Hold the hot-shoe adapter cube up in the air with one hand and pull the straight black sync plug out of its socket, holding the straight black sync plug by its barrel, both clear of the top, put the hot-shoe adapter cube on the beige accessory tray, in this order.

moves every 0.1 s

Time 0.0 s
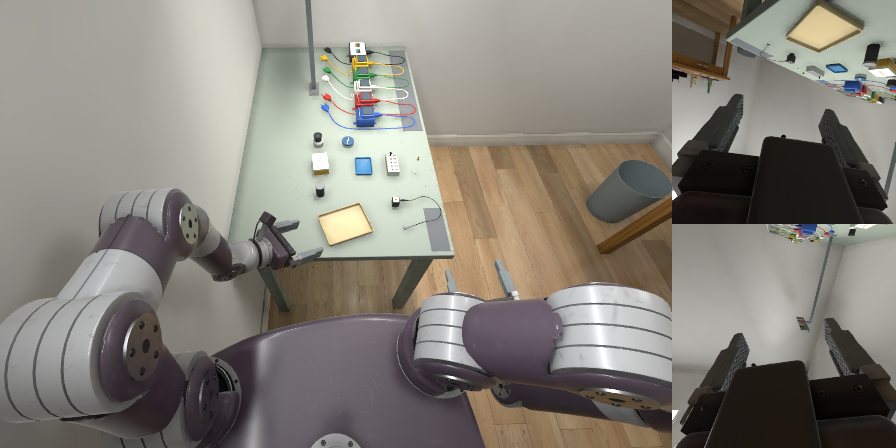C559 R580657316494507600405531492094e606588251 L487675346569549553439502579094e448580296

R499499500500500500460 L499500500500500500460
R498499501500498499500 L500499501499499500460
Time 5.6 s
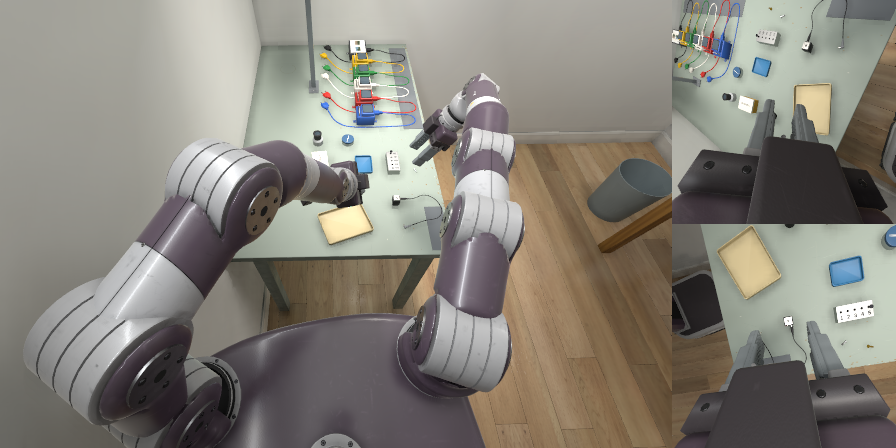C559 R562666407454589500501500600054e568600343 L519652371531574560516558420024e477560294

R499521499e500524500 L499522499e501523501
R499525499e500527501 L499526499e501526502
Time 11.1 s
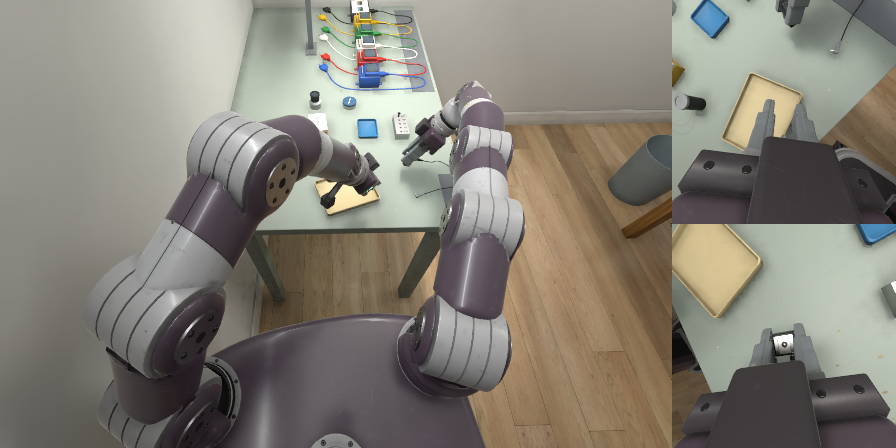C559 R555668406447585500529518594025e567598342 L527650375533580550561523424024e481558301

R499494496488520506500 L513494507486481484500
R499494497488520506500 L513493507486480484500
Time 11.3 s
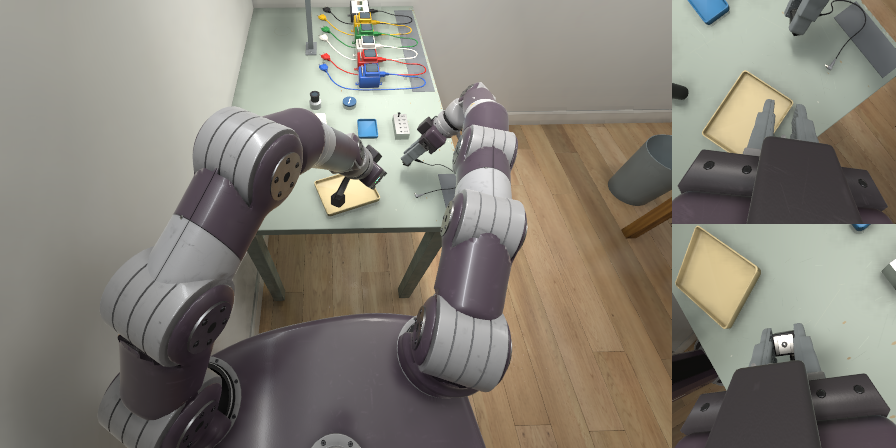C559 R555667405444583501542528586025e568598342 L530649376536581546573506432024e482558303

R499494497487521506500 L513493507486480484500
R499493497488521506500 L513493507486480484500
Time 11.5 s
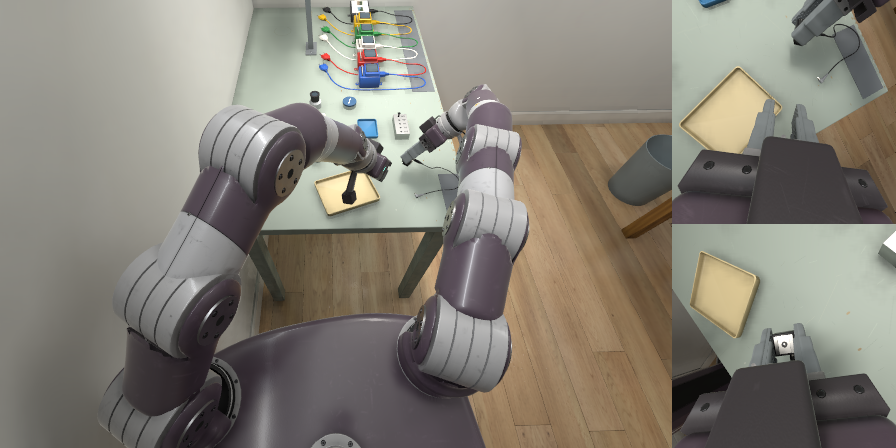C559 R555666405440580502554538575025e569597341 L533648378539582543583490444024e483560305

R499493497488520506500 L513494507486481484500
R499494497488520506500 L513493507486481484500
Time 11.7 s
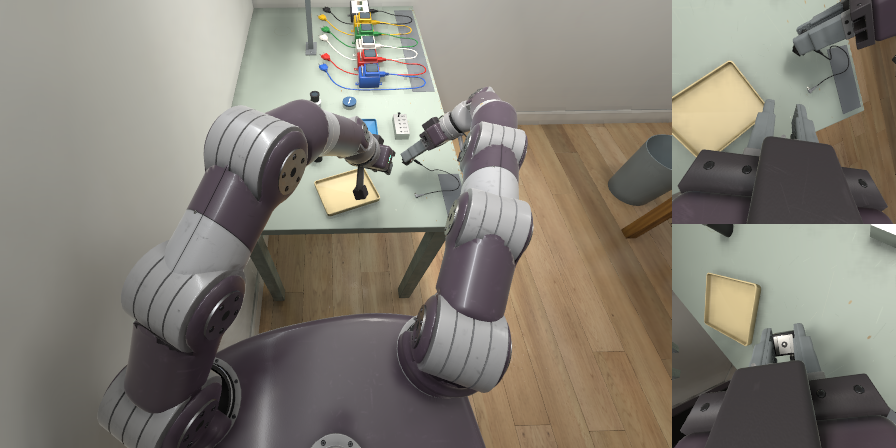C559 R555665404437577505563547562025e570595341 L536647380542581540588474459024e483561307

R500494497488520506500 L514493507486480484500
R500493497488520506500 L514493507486480484500
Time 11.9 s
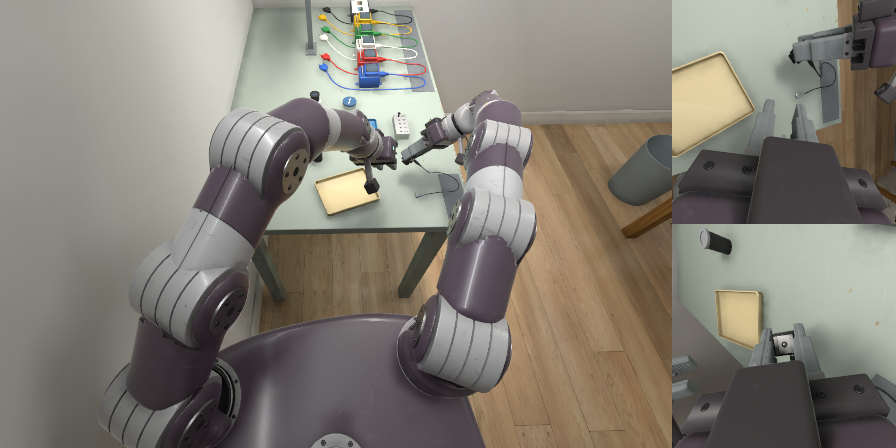C559 R555664404434575508569555547025e571593340 L539646381546580538589460477024e483563308

R500493498488521506500 L513493507486481484500
R500494498488520506500 L513493507487481484500
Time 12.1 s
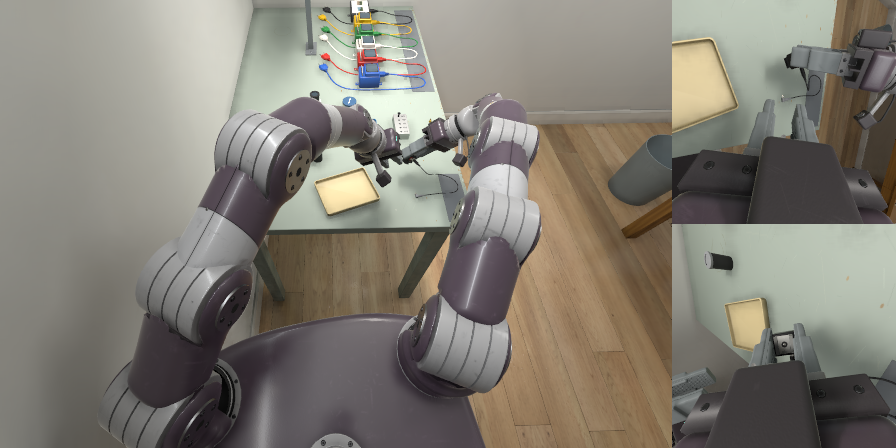C559 R555662404432573512572563530025e572590339 L542645383550579536585448495024e484565310

R500494498488520506500 L514497508488483486500
R500494497488520506500 L515501509490486488500
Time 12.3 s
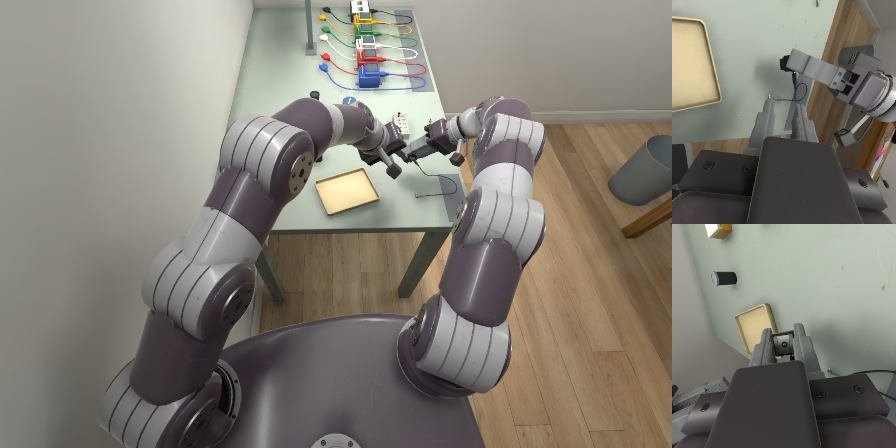C559 R555661404431571516572568512025e573588338 L545644385554577535578439512024e485567311

R500494498488519506500 L515509509493490492500
R500495498489517505500 L515514509497495495500
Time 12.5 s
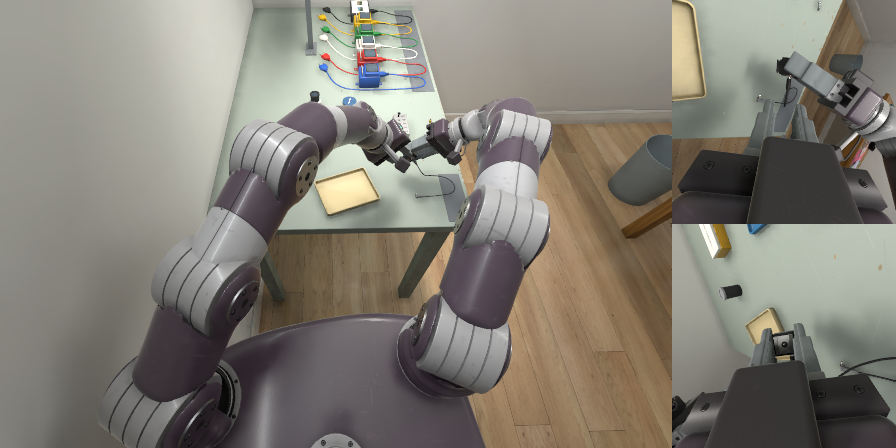C559 R556660404430569520570572495025e573586337 L549646388556575535573435523024e486572313

R500496498492513504500 L512513506
R500497498495508502500 L508509504
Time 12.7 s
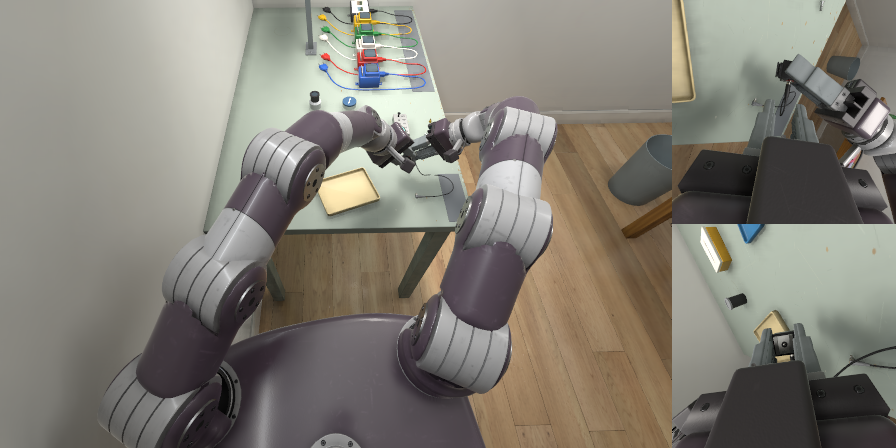C559 R556660403430568523566573483025e573584336 L552649389557575535571434525024e488576314

R499497498498504501500 L503504501501500500500
R499498499
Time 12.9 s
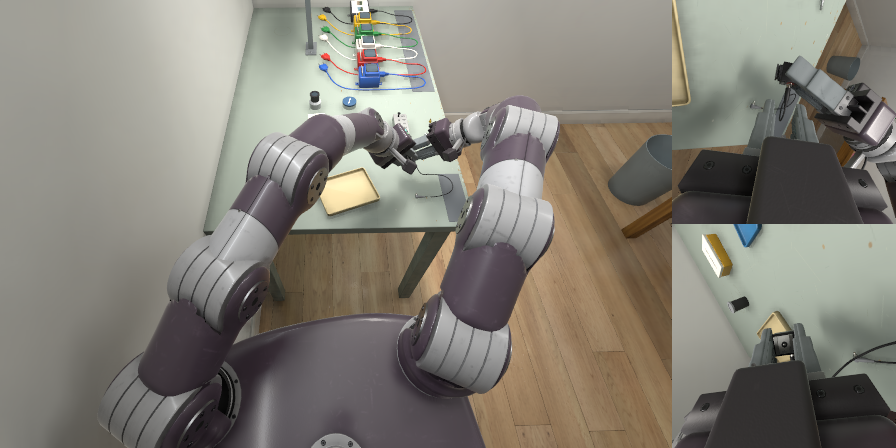C559 R556659403431568524565573479025e573583335 L553650390557575535571434524024e488578315

L499499499
hold
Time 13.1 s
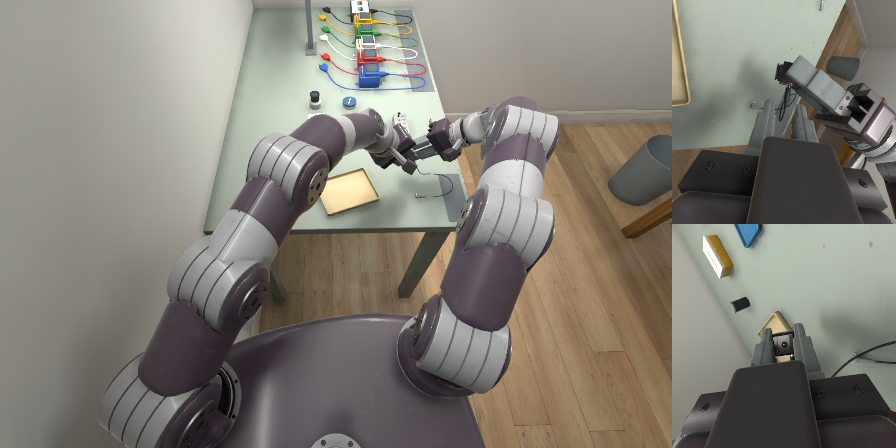C559 R556659403431568524564573479025e573583335 L553650390557574535571434524024e488578315

hold
hold
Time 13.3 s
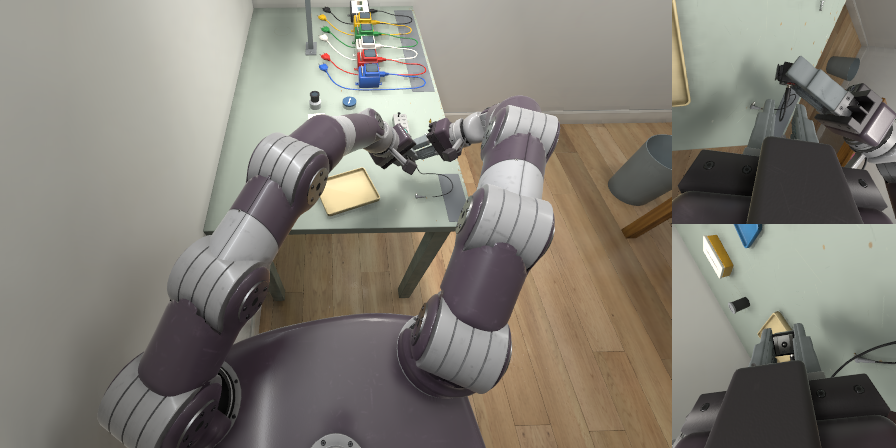C559 R556659403431568524564573479025e573583335 L553651390557574535571434524024e488578315

hold
hold
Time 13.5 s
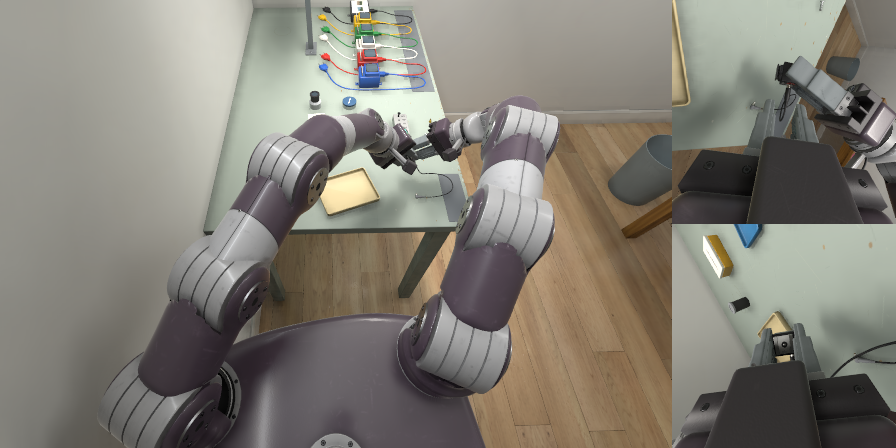C559 R556659403431568524565573479025e573583335 L553651390557574535571434524024e488578315

R499499500
hold
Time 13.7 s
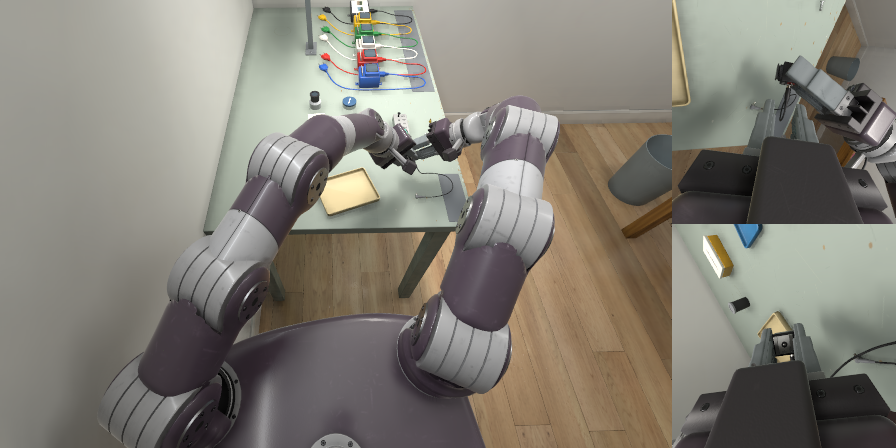C559 R556659404431568524565573479025e573583335 L553651390557574535571434524024e488578315

hold
hold
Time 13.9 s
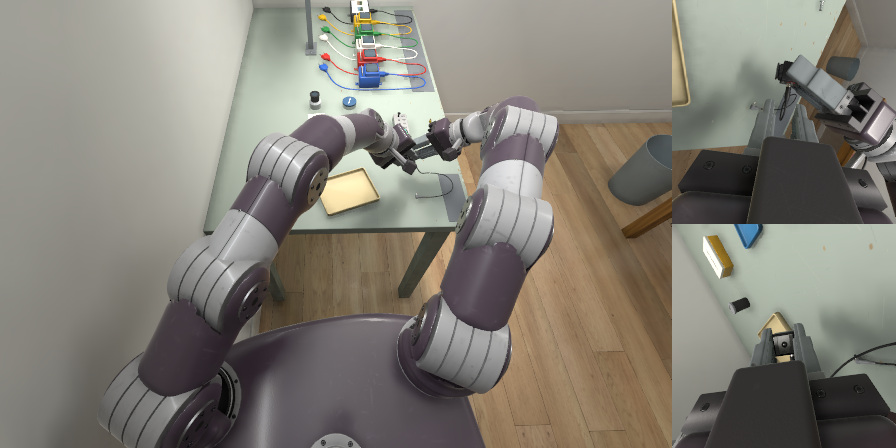C559 R556659404431568524565573479025e573583335 L553651390557574535571434524024e488578315

hold
hold
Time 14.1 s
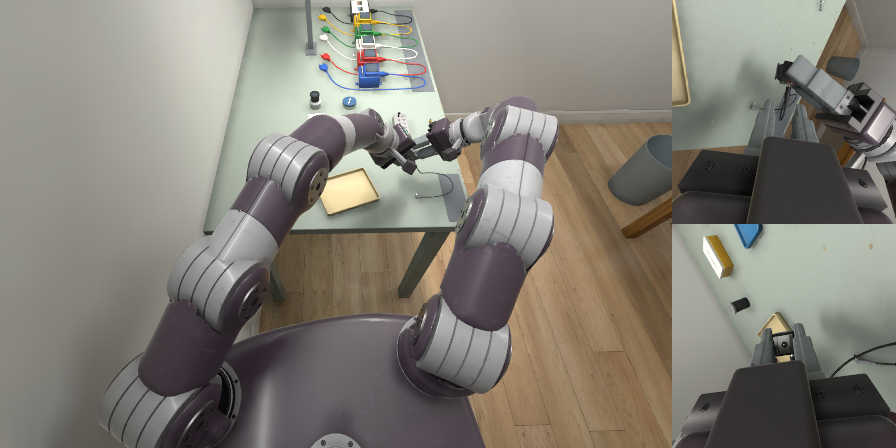C559 R556659404431568524565573479025e573583335 L553651390557574535571434524024e488578315

hold
hold
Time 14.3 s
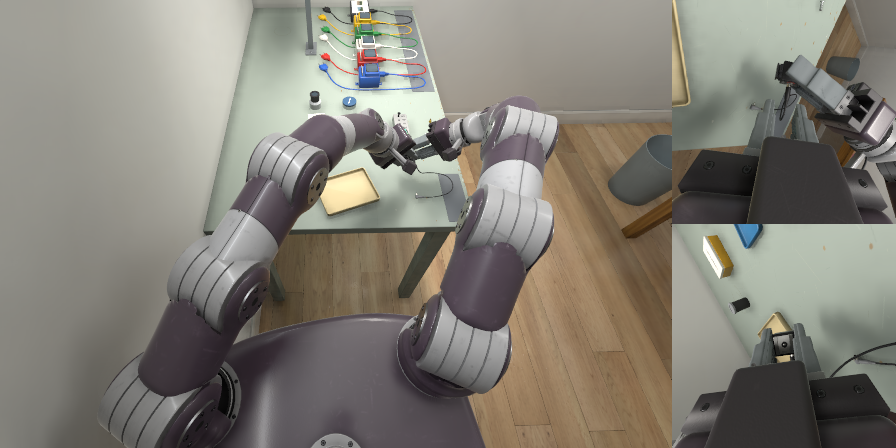C559 R556659404431568524565573479025e573583335 L553651390557574535571434524024e488578315

hold
hold
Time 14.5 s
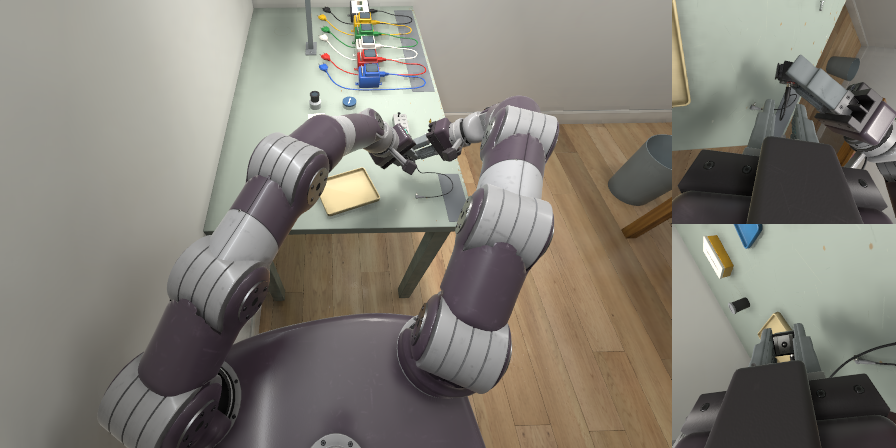C559 R556659404431568524565573479025e573583335 L553651390557574535571434524024e488578315

hold
hold
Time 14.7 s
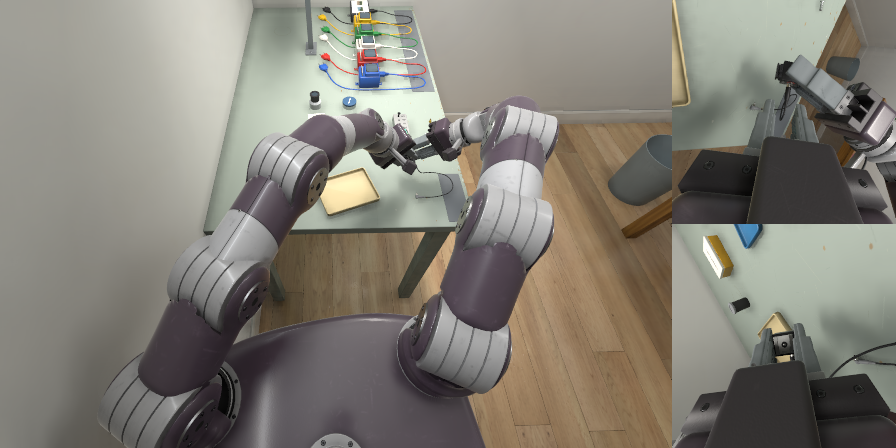C559 R556659404431568524565573479025e573583335 L553651390557574535571434524024e488578315

hold
hold
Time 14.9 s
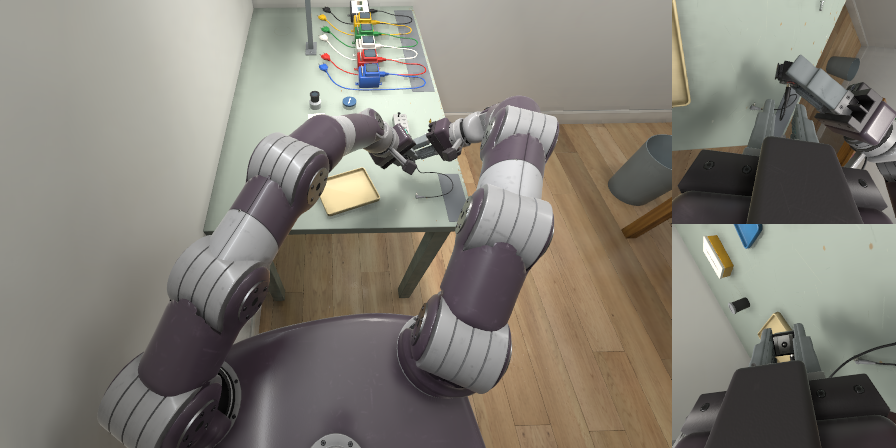C559 R556659404431568524565573479025e573583335 L553651390557574535571434524024e488578315

hold
L503502500
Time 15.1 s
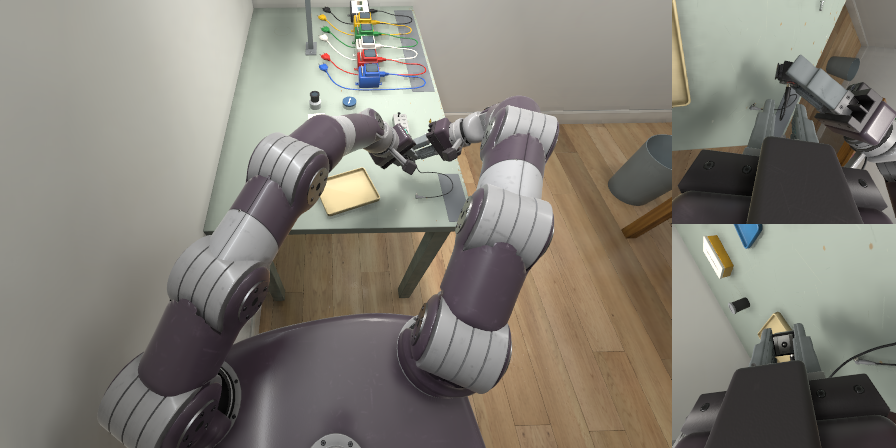C559 R556659404431568524565573479025e573583335 L553651390557574535571434524024e488578315

L507506503500499499500
L510511505
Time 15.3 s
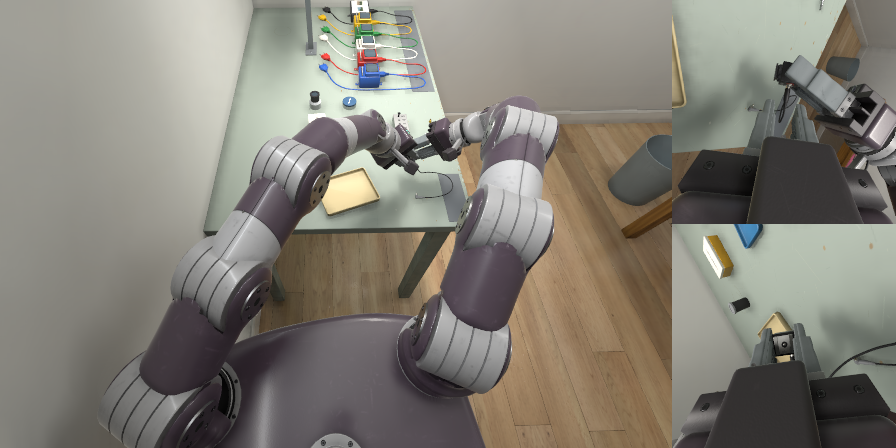C559 R556659404431568524565573479025e573583336 L555652391557574535571434525024e489581316

L512513506501499499500
L510511505
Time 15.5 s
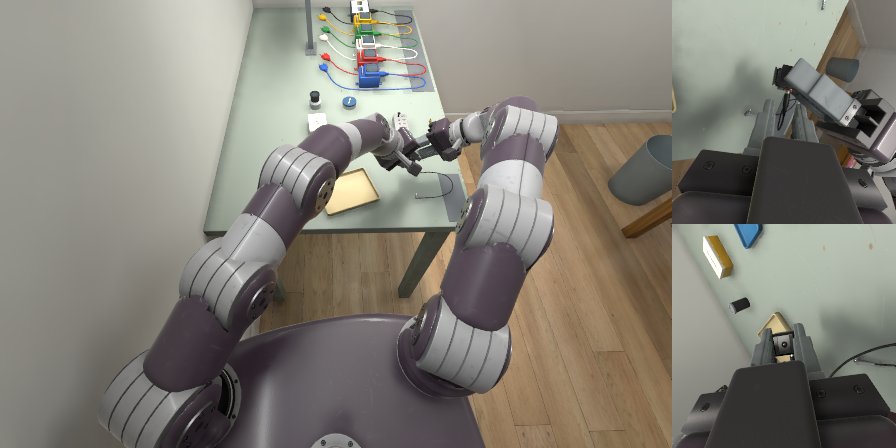C559 R556659404431568524565573479025e573583335 L557655392557574536570434525024e491586317

L506507503
R499498498 L503502501
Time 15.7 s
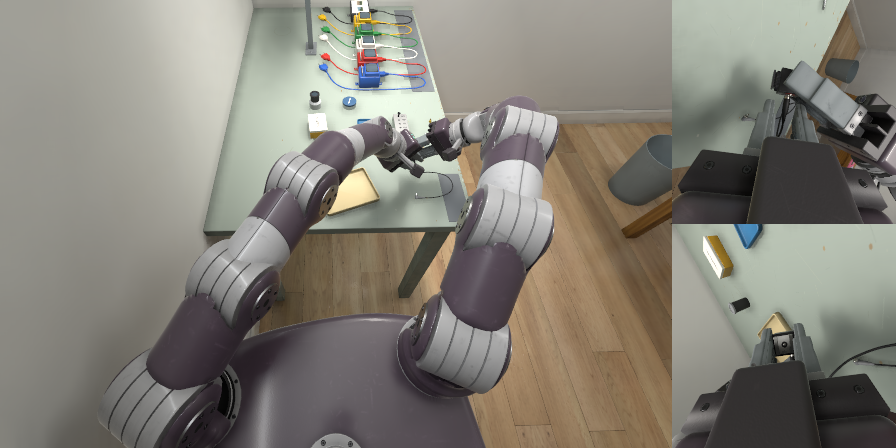C559 R556659404431568524565573479025e573583335 L559657393557574536570433525024e492590317

hold
hold
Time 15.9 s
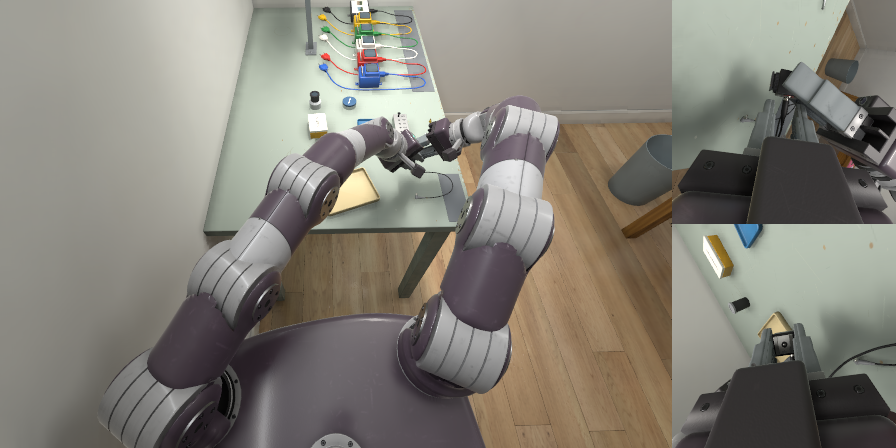C559 R556659403431568524565573479025e573583335 L559657394557574536570433525024e492590317

hold
hold
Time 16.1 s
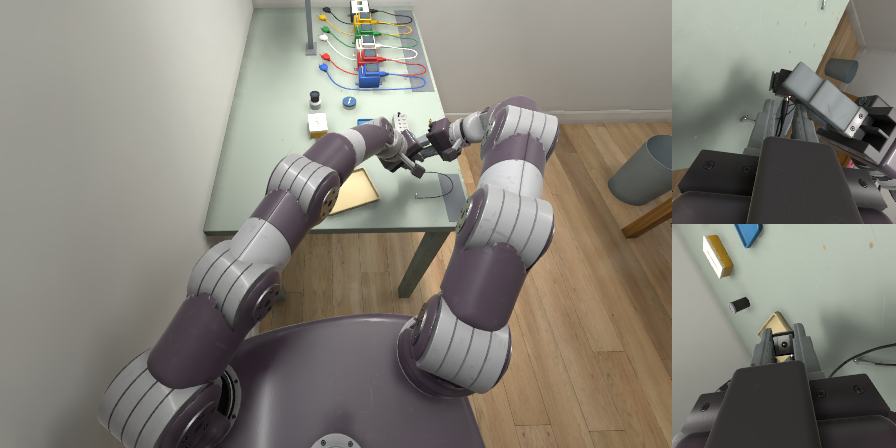C559 R556659403431568524565573479025e573583335 L559657394557574536570433525024e492590317

hold
hold
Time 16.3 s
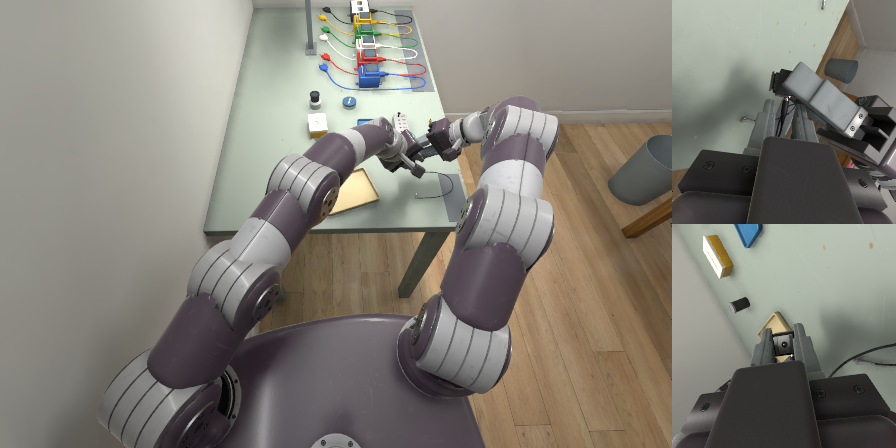C559 R556659403431568524565573479025e573583335 L559657394557574536570433525024e492590317

hold
hold
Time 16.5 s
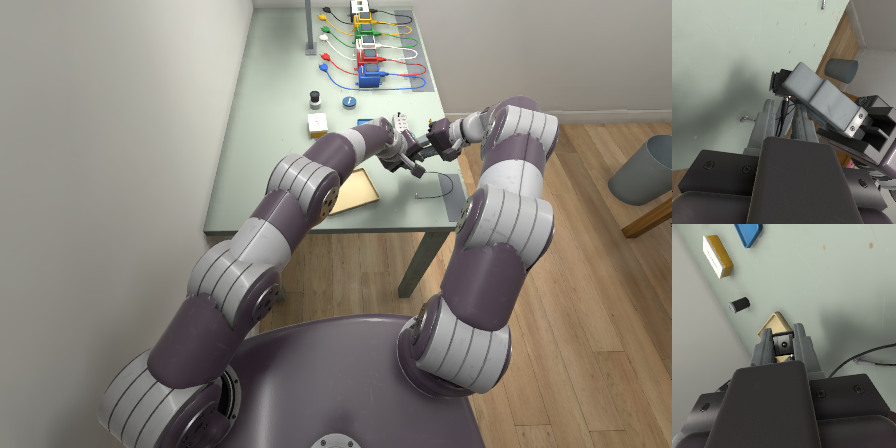C559 R556659403431568524565573479025e573583335 L559657394557574536570433525024e492590317

hold
L498499498500500500476
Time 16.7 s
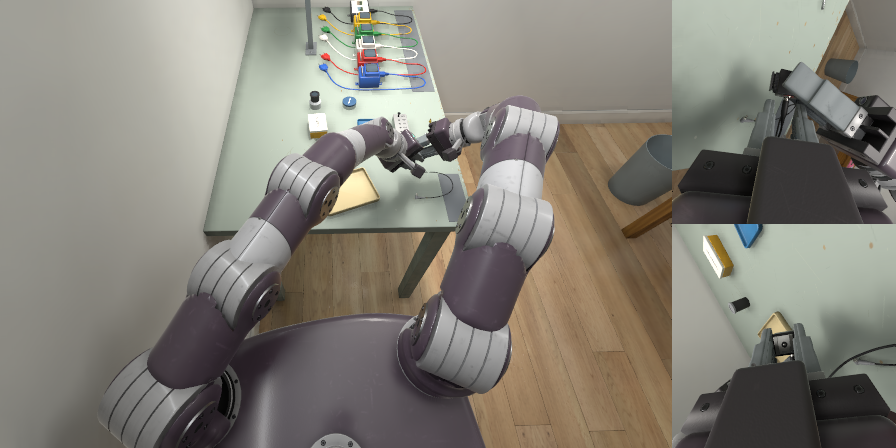C559 R556659403431568524565573479025e573583335 L559657394557574536570433525024e492590317

L498499497
hold
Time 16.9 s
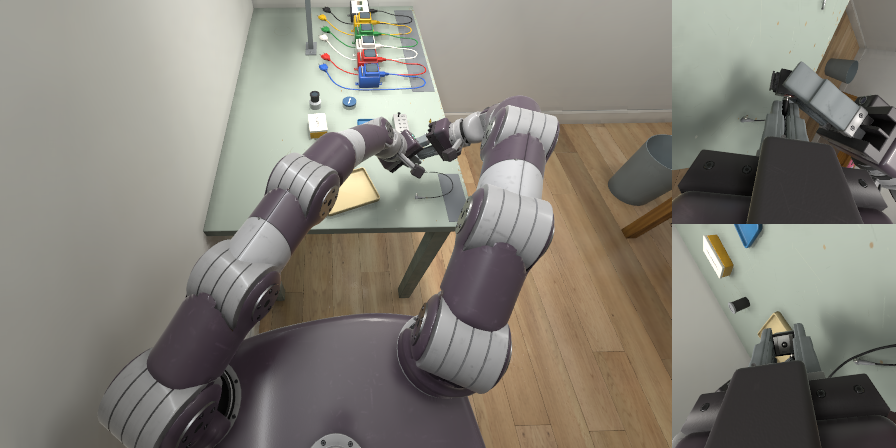C559 R556659403430568524564573479025e573583335 L559657393557574536570433525006e492590317

hold
hold
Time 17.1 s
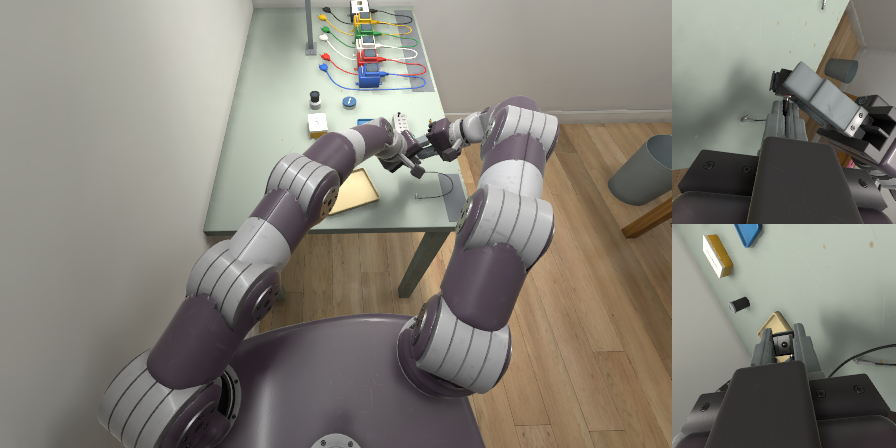C559 R556659403430568524564573479025e573583335 L559657393557574536570433525006e492590317

hold
L499498496
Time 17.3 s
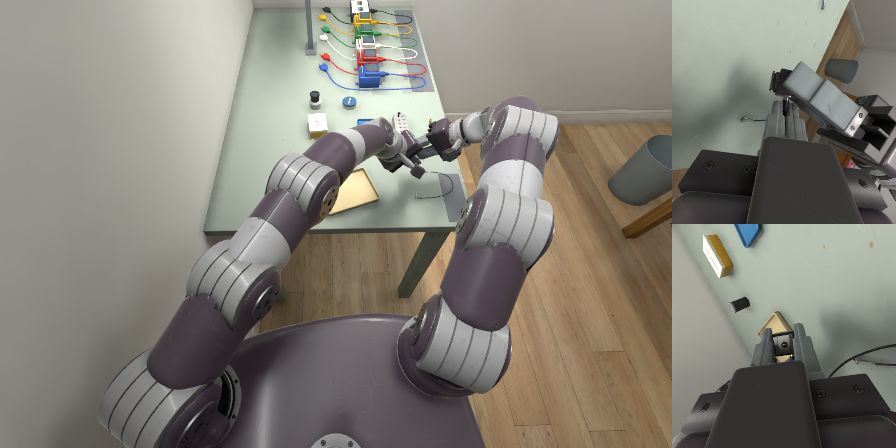C559 R556659403431568524565573479025e573583335 L559657393557574536570433525006e492590317

L500497494
L500496491
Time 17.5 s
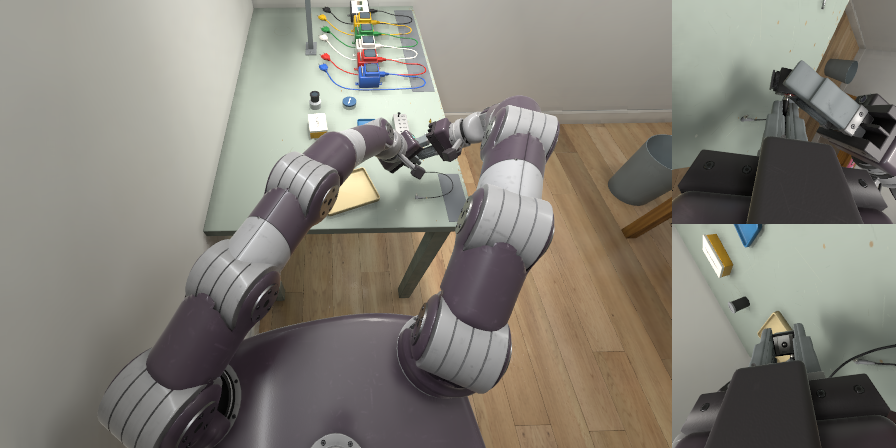C559 R556659403430568523565573479025e573583335 L559657393557573537570433525006e492589317

L500495488
L499495486
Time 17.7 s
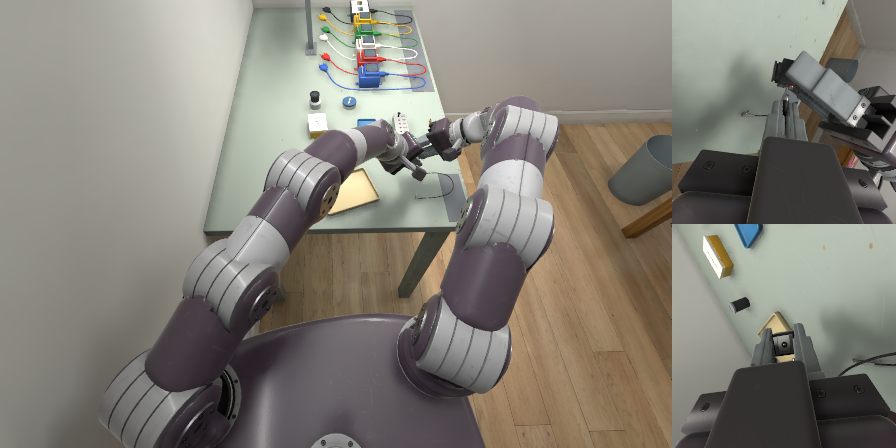C559 R556659403431568524565573479025e573583335 L559656390557573537570433525006e492586316

L499494485
L499496489
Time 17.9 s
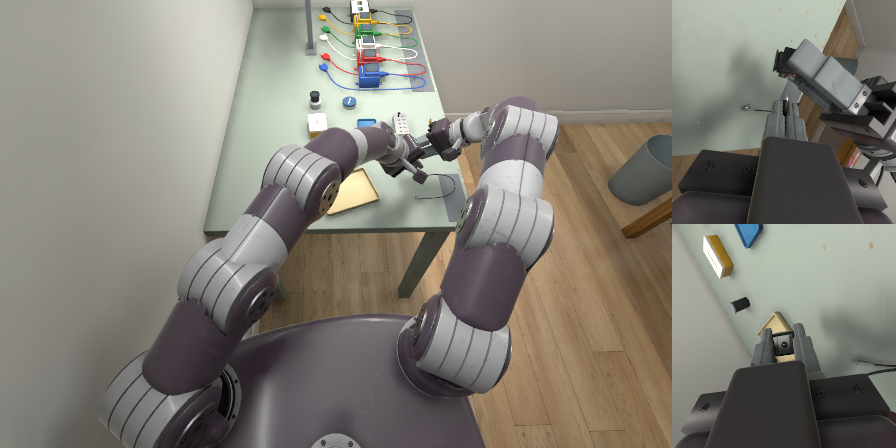C559 R556659403431568524565573479025e573583335 L559655388557573537570433525006e492582314

hold
hold
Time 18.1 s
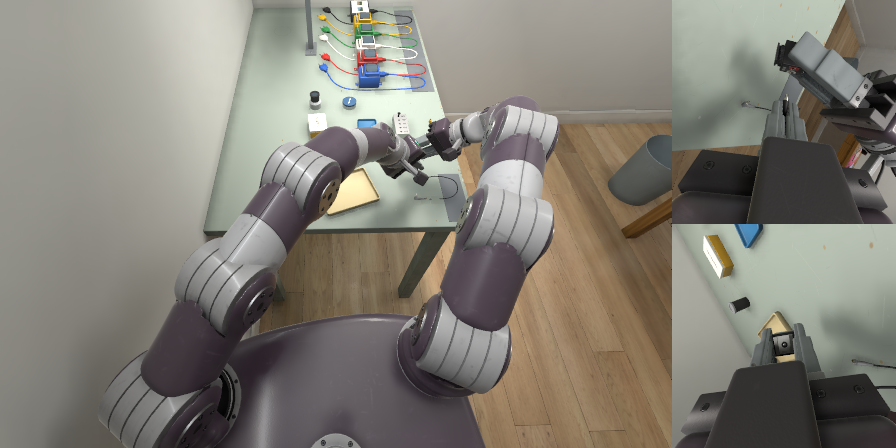C559 R556659404431568524565573479025e573583336 L559655387557574536570433525006e492581314

L499499499
hold
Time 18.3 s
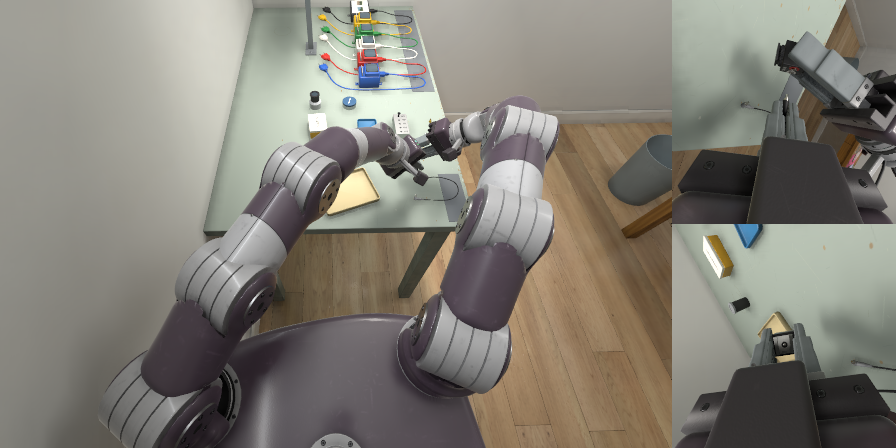C559 R556659403431568524565573479025e573583335 L559655387557574536570433525006e492581314

hold
hold
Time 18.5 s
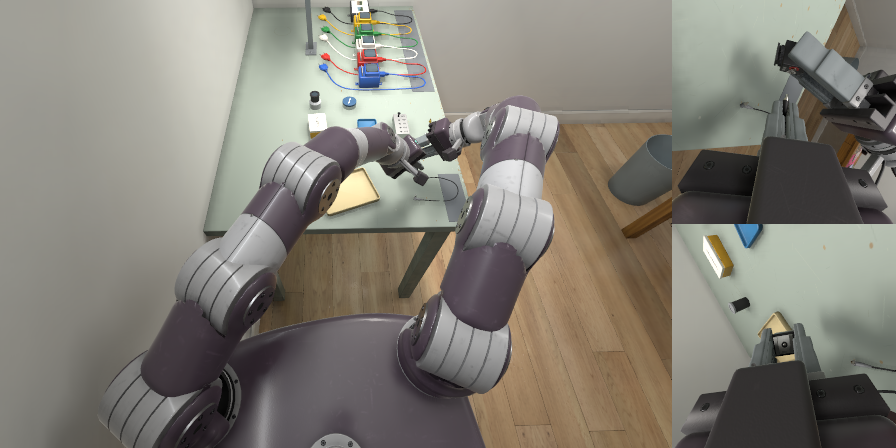C559 R556659403431568524565573479025e573583335 L559655387557574536570433525006e492581314

hold
hold
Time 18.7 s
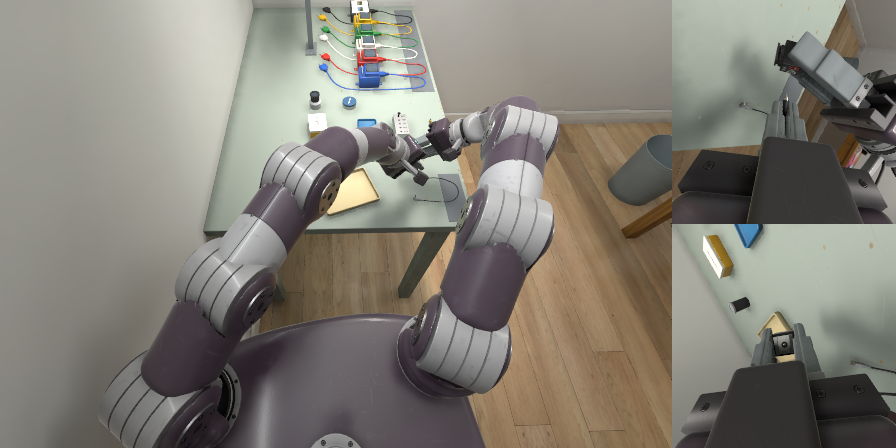C559 R556659403431568524565573479025e573583335 L559655387557574536570433525006e492581314

hold
hold
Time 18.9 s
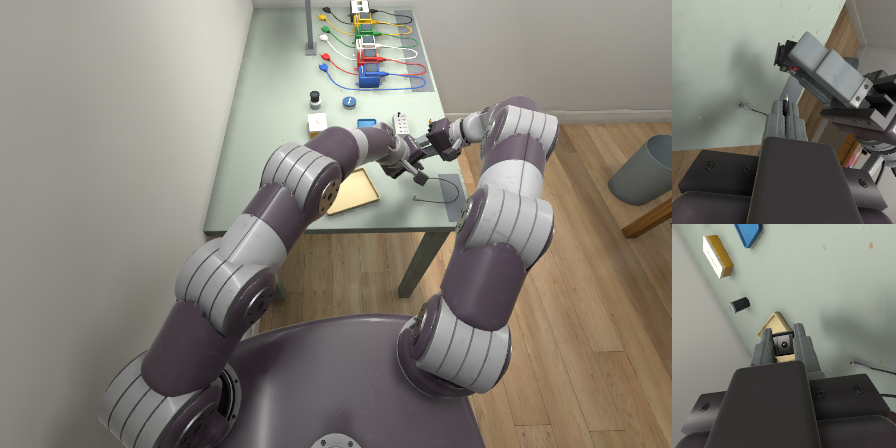C559 R556659403431568524565573479025e573583335 L559655387557574536570433525006e492581314

hold
hold
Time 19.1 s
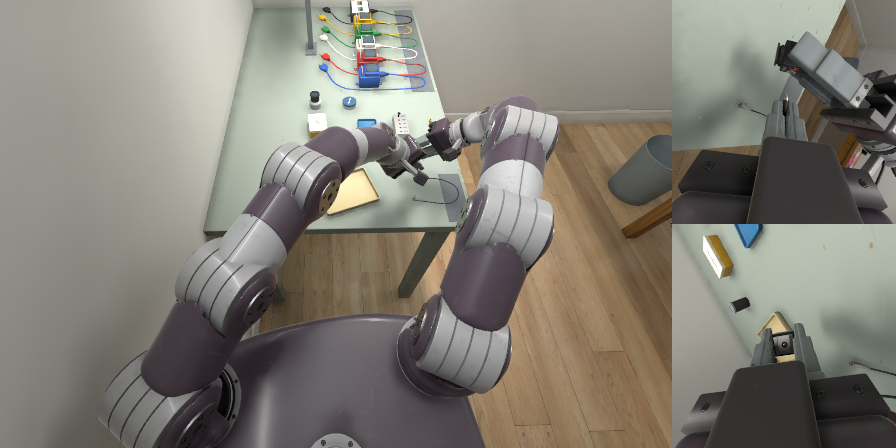C559 R556659403431568524565573479025e573583335 L559655387557574536570433525006e492581314

hold
hold
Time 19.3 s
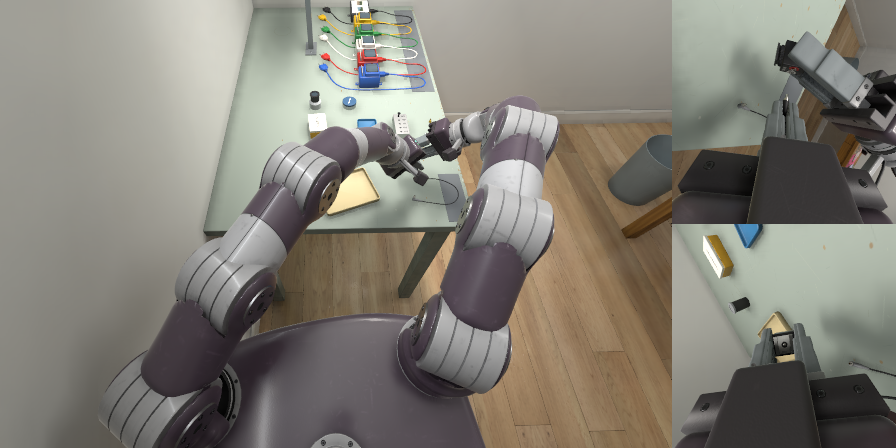C559 R556659403431568524565573479025e573583335 L559655387557574536570433525006e492581314

hold
hold
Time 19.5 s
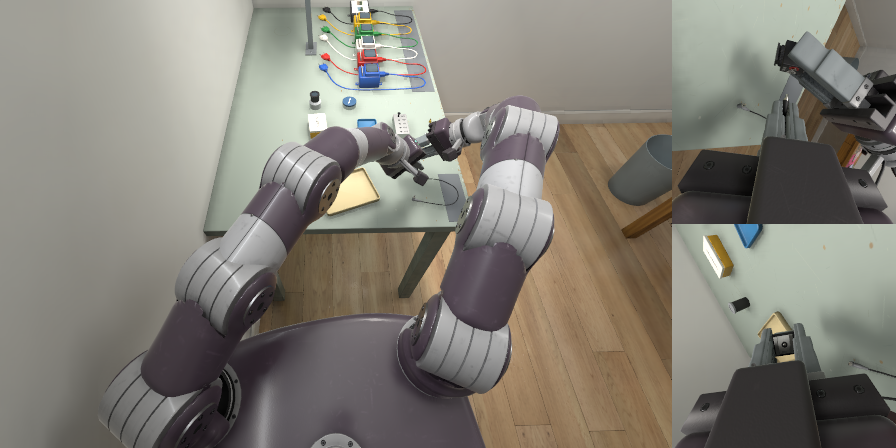C559 R556659403431568524565573479025e573583335 L559655387557574536570433525006e492581314

hold
hold
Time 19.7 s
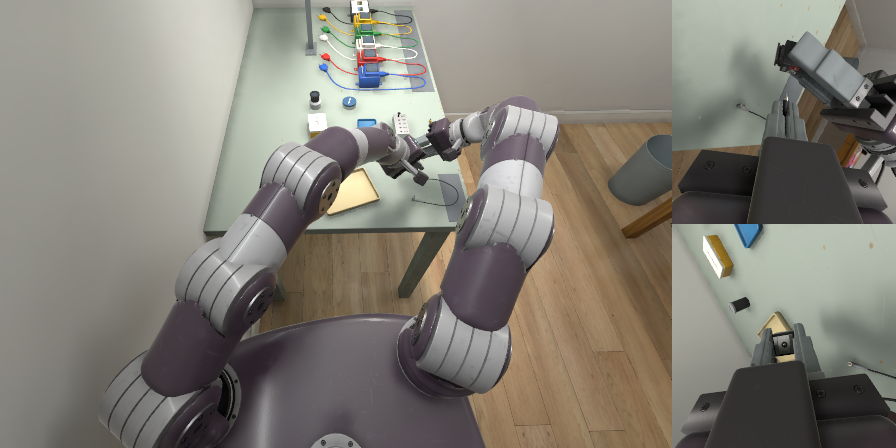C559 R556659403431568524565573479025e573583335 L559655387557574536570433525006e492581314

hold
hold
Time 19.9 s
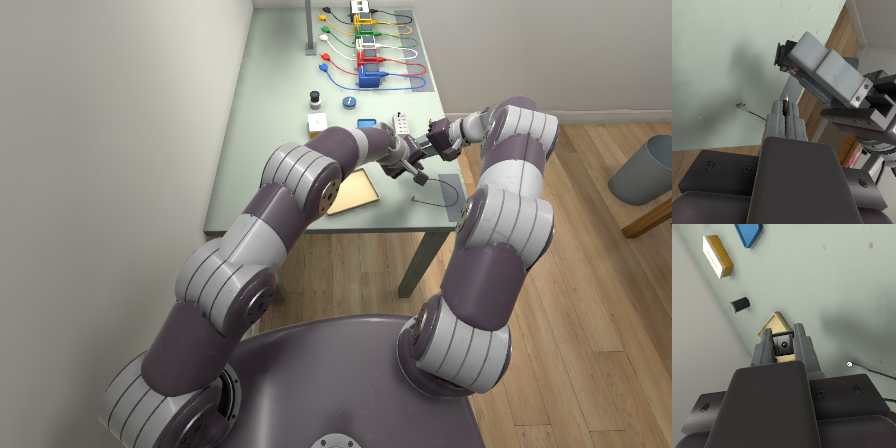C559 R556659403431568524565573479025e573583335 L559655387557574536570433525006e492581314

hold
hold
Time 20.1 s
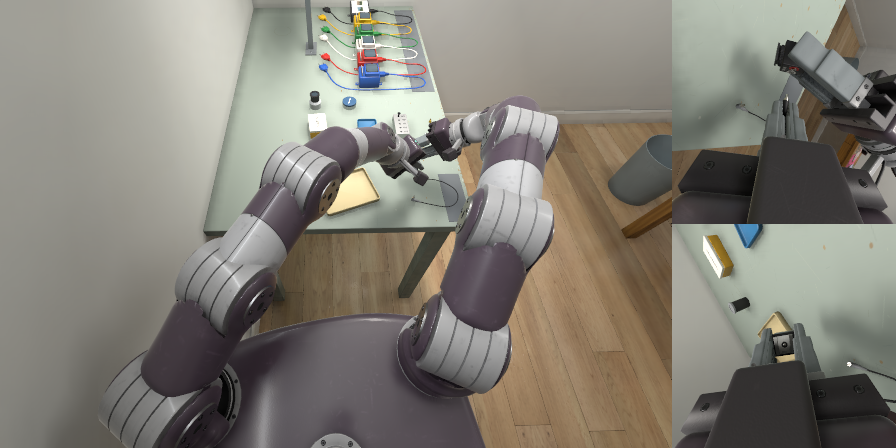C559 R556659403431568524565573479025e573583335 L559655387557574536570433525006e492581314

hold
hold
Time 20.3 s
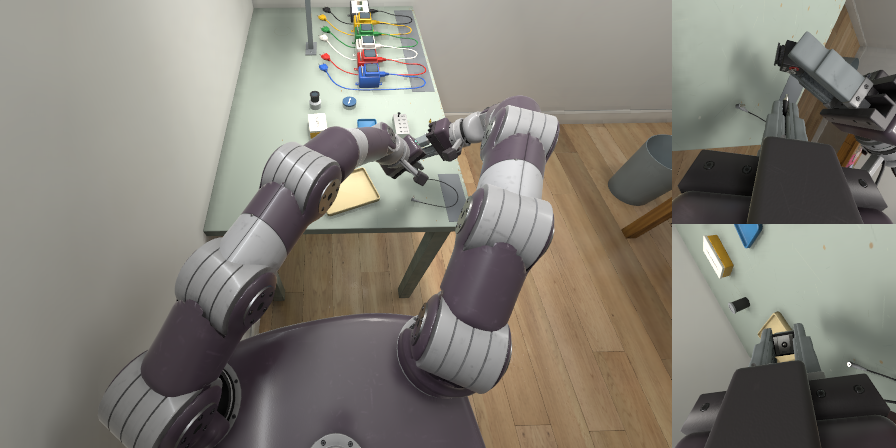C559 R556659403431568524565573479025e573583335 L559655387557574536570433525006e492581314

hold
hold
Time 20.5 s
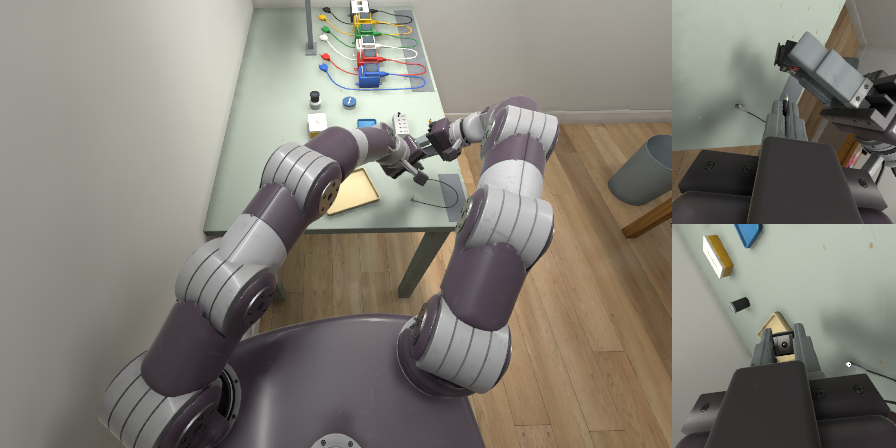C559 R556659403431568524565573479025e573583335 L559655387557574536570433525006e492581314

hold
hold
